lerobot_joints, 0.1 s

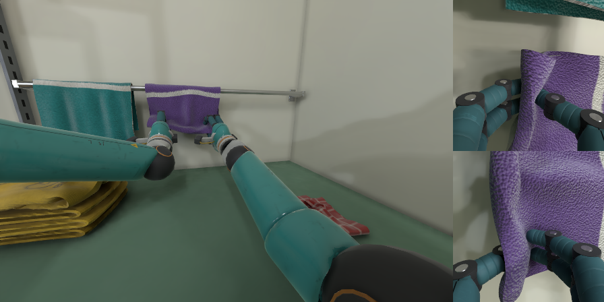R joints 52 -11 23 64 -74 14 57, 752 -96 1045, 93 20 30, -30 -5 95, 1, tips 0 -11 141, 12 6 143, -12 8 144. L joints 79 21 -82 56 -39 -64 -58, 756 53 1050, 96 4 29, -29 -1 96, 1, tips 0 12 142, 12 -6 144, -12 -6 143. Torso joints 481. Base. Head -14 14. Camera 198 -23 1086, 94 -24 -24, -24 -97 0
{"right_j1.pos": 51.5, "right_j2.pos": -11.2, "right_j3.pos": 23.0, "right_j4.pos": 63.5, "right_j5.pos": -74.0, "right_j6.pos": 14.3, "right_j7.pos": 57.2, "right_grip.pos": 1, "right_thumb_x.pos": 0.0, "right_thumb_y.pos": -11.1, "right_thumb_z.pos": 141.4, "right_index_x.pos": 11.5, "right_index_y.pos": 5.7, "right_index_z.pos": 143.4, "right_middle_x.pos": -11.5, "right_middle_y.pos": 8.3, "right_middle_z.pos": 144.2, "left_j1.pos": 79.3, "left_j2.pos": 20.9, "left_j3.pos": -82.3, "left_j4.pos": 55.6, "left_j5.pos": -39.1, "left_j6.pos": -64.1, "left_j7.pos": -58.0, "left_grip.pos": 1, "left_thumb_x.pos": 0.0, "left_thumb_y.pos": 12.3, "left_thumb_z.pos": 142.1, "left_index_x.pos": 11.5, "left_index_y.pos": -6.1, "left_index_z.pos": 143.7, "left_middle_x.pos": -11.5, "left_middle_y.pos": -6.0, "left_middle_z.pos": 143.4, "t1.pos": 480.7, "forward.pos": 0.0, "left.pos": 0.0, "turn_left.pos": 0.0, "pan.pos": -14.1, "tilt.pos": 14.0}

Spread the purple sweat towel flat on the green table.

{"right_j1.pos": 51.9, "right_j2.pos": -11.5, "right_j3.pos": 23.8, "right_j4.pos": 63.0, "right_j5.pos": -73.6, "right_j6.pos": 14.7, "right_j7.pos": 56.1, "right_grip.pos": 0, "right_thumb_x.pos": 0.0, "right_thumb_y.pos": 0.3, "right_thumb_z.pos": 135.8, "right_index_x.pos": 11.5, "right_index_y.pos": -4.7, "right_index_z.pos": 139.3, "right_middle_x.pos": -11.5, "right_middle_y.pos": -4.3, "right_middle_z.pos": 139.0, "left_j1.pos": 79.3, "left_j2.pos": 20.6, "left_j3.pos": -82.3, "left_j4.pos": 54.9, "left_j5.pos": -39.3, "left_j6.pos": -63.9, "left_j7.pos": -57.7, "left_grip.pos": 0, "left_thumb_x.pos": 0.0, "left_thumb_y.pos": -1.2, "left_thumb_z.pos": 136.1, "left_index_x.pos": 11.5, "left_index_y.pos": 5.9, "left_index_z.pos": 139.2, "left_middle_x.pos": -11.5, "left_middle_y.pos": 4.1, "left_middle_z.pos": 139.3, "t1.pos": 480.4, "forward.pos": 0.0, "left.pos": 0.0, "turn_left.pos": 0.0, "pan.pos": -14.0, "tilt.pos": 14.0}
